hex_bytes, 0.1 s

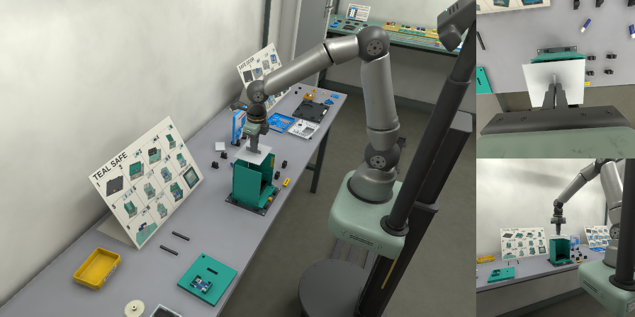R 80 751 1042, 0 100 0, 45 1 89, 3. Camera 989, 2 61 79, 100 -3 0

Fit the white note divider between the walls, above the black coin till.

7ED81F865800800800FFA
